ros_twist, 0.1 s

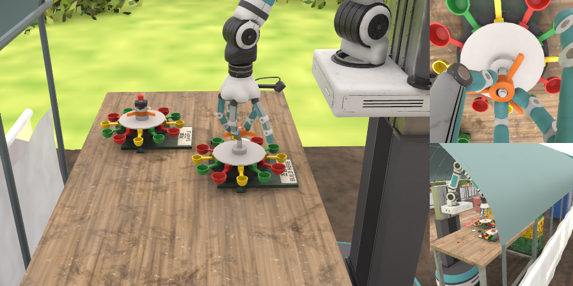R 392 167 138, 0 -1 -100, 85 53 -1, 24, tips 0 -21 146, 89 -29 145, 12 17 146, -11 16 146, -89 -29 145. Base. Camera 462 1385 722, 0 -89 -46, -100 1 -1

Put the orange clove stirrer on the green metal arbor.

twist: {linear: {x: -0.003, y: 0.000, z: -0.076}, angular: {x: 0.00, y: 0.00, z: 0.00}}
gripper: {position: 0.009}
thumb: {thumb_x: 0.000, thumb_y: 0.000, thumb_z: 0.000}
index: {index_x: 0.000, index_y: 0.000, index_z: 0.000}
middle: {middle_x: 0.000, middle_y: 0.000, middle_z: 0.000}
ring: {ring_x: 0.000, ring_y: 0.000, ring_z: 0.000}
little: {little_x: 0.000, little_y: 0.000, little_z: 0.000}
cmd_vel: {linear: {x: 0.000, y: 0.000}, angular: {z: 0.00}}
